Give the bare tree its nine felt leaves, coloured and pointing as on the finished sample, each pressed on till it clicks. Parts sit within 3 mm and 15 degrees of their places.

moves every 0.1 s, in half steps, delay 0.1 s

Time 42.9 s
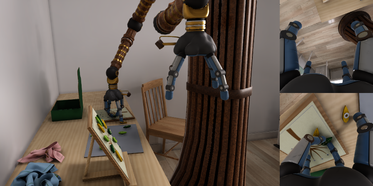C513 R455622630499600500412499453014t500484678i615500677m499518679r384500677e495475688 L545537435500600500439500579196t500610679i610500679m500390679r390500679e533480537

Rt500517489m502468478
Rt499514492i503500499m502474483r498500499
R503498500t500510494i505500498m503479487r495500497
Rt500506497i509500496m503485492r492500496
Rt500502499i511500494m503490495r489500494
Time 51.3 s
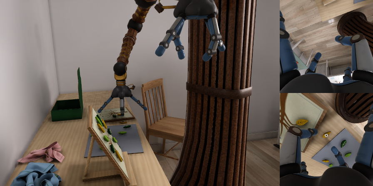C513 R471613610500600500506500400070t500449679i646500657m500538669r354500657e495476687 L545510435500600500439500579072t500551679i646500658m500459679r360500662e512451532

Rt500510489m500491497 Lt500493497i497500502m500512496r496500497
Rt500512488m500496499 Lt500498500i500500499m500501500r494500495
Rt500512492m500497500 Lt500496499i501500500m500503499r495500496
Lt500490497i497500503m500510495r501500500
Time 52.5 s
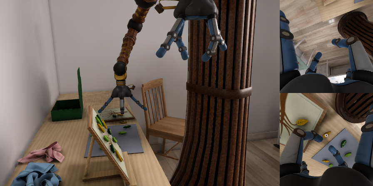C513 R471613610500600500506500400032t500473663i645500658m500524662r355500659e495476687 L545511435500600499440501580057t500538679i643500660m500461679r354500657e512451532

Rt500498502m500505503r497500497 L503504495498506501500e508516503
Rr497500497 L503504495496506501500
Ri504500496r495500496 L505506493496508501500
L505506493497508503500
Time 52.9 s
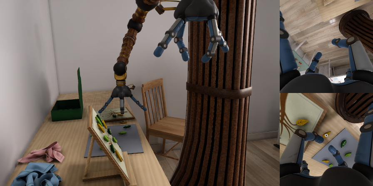C513 R471612610500600500506500400030t500475663i644500660m500524662r358500661e495476687 L545511433499600497444502583057t500538679i646500657m500461679r354500657e514454533

Ri503500497r495500496 L505506493497508503500e510518502
Ri504500496r496500496 L505506493496510501500e512524505
Ri503500497r498500498 L505506493494510502500e512520505
L506506492494510502500e512520505
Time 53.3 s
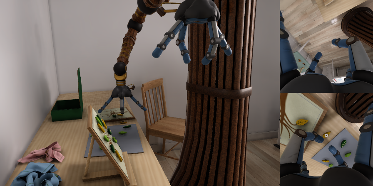C513 R471613610500600500506500400031t500475663i643500660m500525663r355500658e495476687 L545513432498600495450504587057t500538679i646500657m500461679r354500657e516458533

L505506490494512502500e514522504
L505506490494514502500e514522501
Ri503500497 L506506489494514502500e515524503
L505508488494514502500e518526503
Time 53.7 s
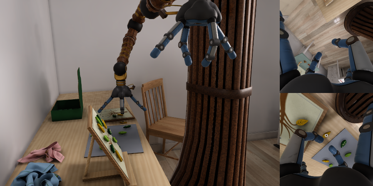C513 R471613610500600500506500400031t500474663i642500661m500525663r354500657e495476687 L546514430496599490458507591057t500538679i646500657m500461679r354500657e519463534

L505508488493516501500e518526503
Ri503500497 L506506489491518502500e520526504
L506506489491518502500e521528503
Ri503500497 L505506488491518502500e523528502
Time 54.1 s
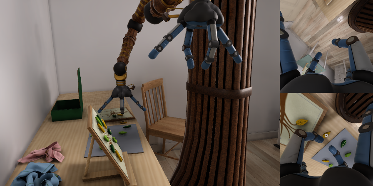C513 R471613610501600500506500400031t500474663i640500662m500525663r354500657e495476687 L546516427493599486470512595057t500538679i646500657m500461679r354500657e523469534

Ri506500494 L505506488491518502500e524530500
L507504486491520502500e527530500
Ri507500494 L505504485491522502500e528532499
L505504485490522501500e530532501
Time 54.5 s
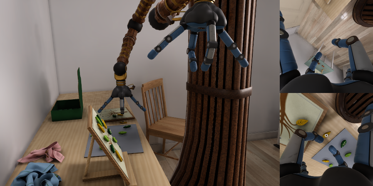C513 R471612610500600500506500400031t500474663i640500663m500525663r354500657e495476687 L546517424490598481484518597057t500538679i646500657m500461679r354500657e528476534

Ri503500497 L505502485489522502500e528532502
Ri503500497 L505502485489524502500e530532501
L507502486489526499500e534532500
Ri505500496 L507500486487526501500e536532498
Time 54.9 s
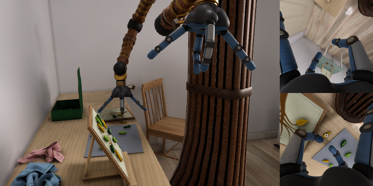C513 R471613610500600500506500400031t500474663i642500661m500525663r354500657e495476687 L546518421485596475502526597057t500538679i646500657m500461679r354500657e535483534

L505498485487526501500e537534497
Ri503500497 L504498486487528501500e539534496
L504496486487528501500e540532494
L504494486486530499500e542532493
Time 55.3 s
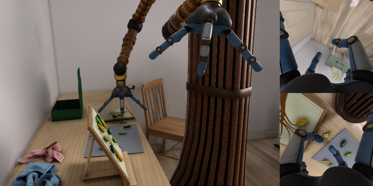C513 R471612610500600500506500400031t500474663i646500658m500525663r354500657e495476687 L546518417480593470522535591057t500538679i646500657m500461679r354500657e544491533

L504494486486532499500e544530493
L502494487486532499500e546530492
L502492487486532499500e547530491
L502490490485532497500e549530489
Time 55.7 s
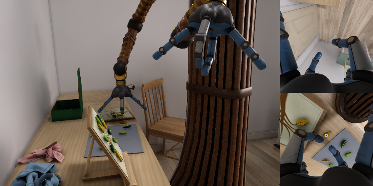C513 R471612610500600500506500400031t500474663i646500657m500525663r354500657e495476687 L546516414473590465543543579057t500538679i646500657m500461679r354500658e554498531

L502488490483534499500e549530489
L501488492483536499500e551528485
L502486493483536496500e552526484
L500484494483536496500e554524483
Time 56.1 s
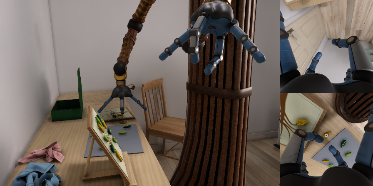C513 R471613610500600500506500400031t500474663i646500657m500525663r354500657e495476687 L545514412466586462563551559058t500538679i646500657m500461679r354500658e565505528

L499484496482538497500e555522478
L499484496482538497500e555522478
L499482496482538497500e557520474
L497482497482538497500e557516471
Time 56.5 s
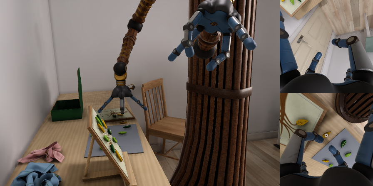C513 R471613610500600500506500400031t500474663i646500657m500525663r354500657e495477687 L544510411458582462579554530058t500538679i646500657m500461679r354500658e578510524

L497484497485536497500e557514471
L499486496485536497500e559512467
L500492494486534499500e560510469
L500498494489530499500e560510469
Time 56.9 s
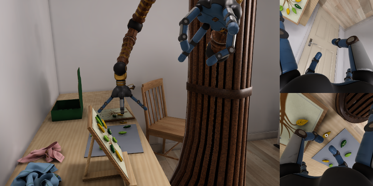C513 R471612610500600500506500400031t500474663i646500657m500525663r354500657e495476687 L542506410450579464585553499058t500538679i646500657m500461679r354500658e591514517

L503504495493528501500
L506512495497524503500e560504472
L505518496501516504500e550502481
L503522500504510505500e542500487
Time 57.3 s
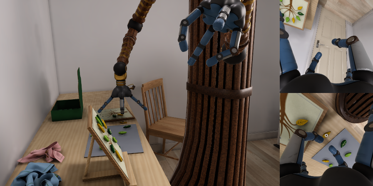C513 R471612610500600500506500400031t500474663i646500657m500525663r354500657e495476687 L542507410444578471583552478058t500538679i646500657m500461679r354500658e606515510

L502520506507508508500
L498518510509506508500e526500496
L496514514509504508500e507500502
L489510518509504508500e501500504
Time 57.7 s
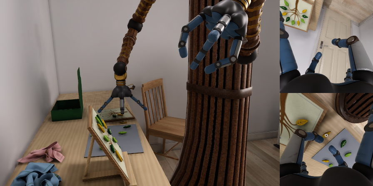C513 R471612610500600500506500400031t500474663i646500657m500525663r354500657e495476687 L541512411439576478579556475058t500538679i646500657m500461679r354500658e614515508

L484506519511504509500e498500504
L480498520509504511500e493500504
L479494518509504511500e487502503
L476490518509502511500e481502503
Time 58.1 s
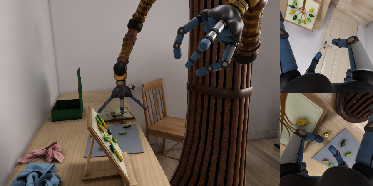C513 R471613610500600500506500400031t500474663i646500657m500525663r354500657e495476687 L537513415434573486574563477058t500538679i646500657m500461679r354500658e615515509

L473486521509502511500
L475482517509504511500
L473480518508504512500
L476480515508502512500
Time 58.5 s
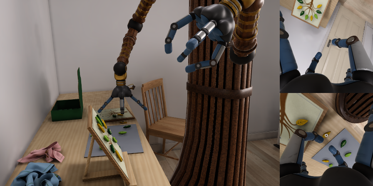C513 R471612610500600500506500400031t500474663i646500657m500525663r354500657e495476687 L531510420428569492569570481058t500538679i646500657m500461679r354500658e611515509

L478478514508504512500
L478476511508504512500
L478476511508504512500e483498493
L479474513508504512500e489498491
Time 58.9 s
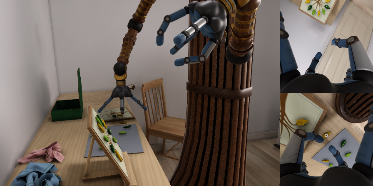C513 R471612610500600500506500400031t500474663i646500657m500525663r354500657e495476687 L524505423422563498562577483058t500538679i646500657m500461679r354500658e608515509

L476468513508504512500e487498488
L473462515509506513500e483498486
L475462514509506513500e483496483
L481468509506506510500e487498485
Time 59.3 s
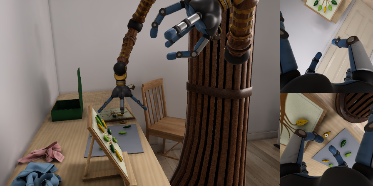C513 R471612610500600500506500400031t500474663i646500657m500525663r354500657e495476687 L519500426418557503556582486058t500538679i646500657m500461679r354500658e606515507

L485470507506504510500e491498487
L488472508506504510500e491498487
L491472508505506509500e493496485
L492472507504506507500e494496484
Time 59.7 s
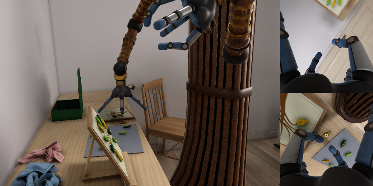C513 R471613610500600500506500400031t500474663i646500657m500525663r354500657e495476687 L515493428414550508549586488058t500538679i646500657m500461679r354500658e604514504

L494472505505504506500e496496483
L494474505507504508500e496498483
L494474505505506509500e497498481
L495474507505506506500e497496481
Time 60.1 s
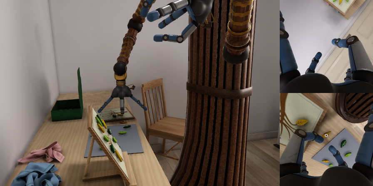C513 R471613610500600500506500400031t500474663i646500657m500525663r354500657e495476687 L512486429412546513545589490058t500538679i646500657m500461679r354500658e603514500

L498476504504504505500e500496482
L500476506504506505500e503496482
L502478506504506505500e503496482
L502478506504506505500e504496483
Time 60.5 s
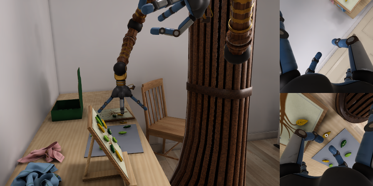C513 R471613610500600500506500400031t500474663i646500657m500525663r354500657e495476687 L511481431411542519541591491058t500538679i646500657m500461679r354500658e603513496

L502480506505504503500e506498482
L504482505505504503500e507498481
L507484505505506503500e507496481
L508484506504506502500e508496482
